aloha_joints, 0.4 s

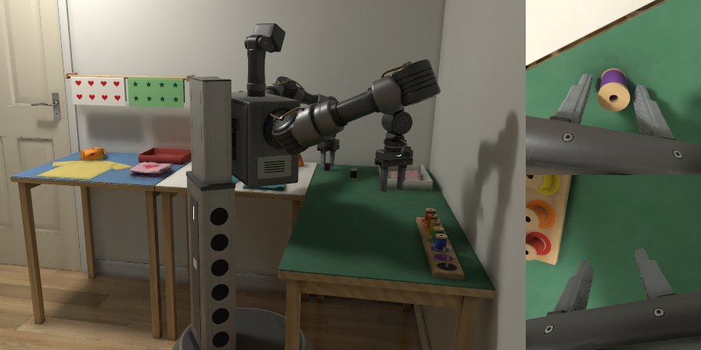R joints 131 49 -122 136 -72 18 82, 389 -324 908, 0 0 -100, -100 0 0, 51. L joints 105 41 -129 69 -66 21 49, 596 462 789, 0 0 -100, 94 34 0, 50. Torso joints 603. Base. Camera -553 -1575 1332, 36 90 -25, 93 -37 1
[1.830, 0.707, -2.250, 1.209, -1.159, 0.359, 0.853, 0.45, 2.278, 0.862, -2.133, 2.366, -1.262, 0.310, 1.426, 0.46, 0.603, 0.000, 0.000, 0.000]

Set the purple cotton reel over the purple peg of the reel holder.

[1.802, 0.708, -2.244, 1.202, -1.138, 0.345, 0.855, 0.45, 2.278, 0.862, -2.134, 2.366, -1.262, 0.310, 1.426, 0.46, 0.603, 0.000, 0.000, 0.000]
